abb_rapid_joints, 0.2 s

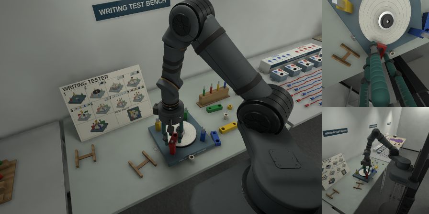R joints 26 -51 43 126 -3 13 8, 474 60 108, 0 0 -100, 25 -97 0, 51. Torso joints 864. Base. Camera -23 296 786, 70 -27 -66, -42 -90 -7
MoveAbsJ [26.1,-51.5,43.4,125.6,-3.4,12.7,7.9], vmax, fine, tool0;
g_MoveTo 50.7;
Set_torso [864.0];
Set_base [0.0,0.0,0.0];

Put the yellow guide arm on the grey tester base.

MoveAbsJ [25.9,-51.2,40.9,126.2,-3.9,14.9,7.2], vmax, fine, tool0;
Set_base [0.0,-0.1,0.0];
